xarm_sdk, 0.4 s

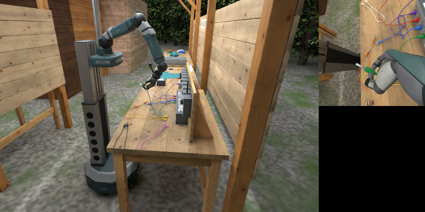R 371 -133 1062, -80 -29 -52, 19 69 -70, 1, tips 17 34 106, 18 57 108, 7 44 63. Base. Camera 622 -1512 1509, -8 92 -39, 100 9 1
arm.set_servo_cartesian([371.3, -132.9, 1061.6, -126.6, -30.0, 130.3])
arm.set_gripper_position(13)
arm.move_thumb(17.4, 34.4, 105.6)
arm.move_index(18.4, 57.1, 107.7)
arm.move_middle(6.7, 44.5, 63.2)
base.move(0.0, 0.0, 0.0)

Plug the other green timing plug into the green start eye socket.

arm.set_servo_cartesian([412.2, -33.9, 1093.3, -120.5, -6.4, 98.6])
arm.set_gripper_position(0)
arm.move_thumb(18.4, 44.0, 100.8)
arm.move_index(20.4, 47.1, 101.7)
arm.move_middle(6.7, 44.5, 64.0)
base.move(0.1, 0.0, 0.0)
